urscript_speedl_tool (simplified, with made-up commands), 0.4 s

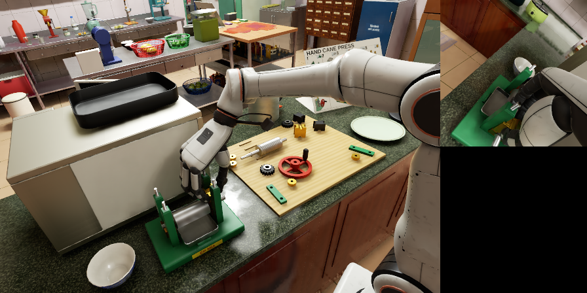R -69 506 531, 0 100 1, -82 0 -57, 24, tips 22 42 176, 30 88 178, 5 86 178, -18 82 173, -39 85 155. Base. Camera 626, -5 56 83, 100 9 0

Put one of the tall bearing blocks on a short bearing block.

speedl(in_tool([0.001, 0.000, 0.006, 0.00, 0.00, 0.00]), a=5)
rq_move(238)
set_thumb([0.001, -0.008, 0.002])
set_index([0.002, 0.009, 0.002])
set_middle([0.001, 0.005, 0.000])
set_ring([0.000, 0.000, 0.000])
set_little([0.000, 0.000, 0.000])
set_base([0.000, 0.000, 0.000])
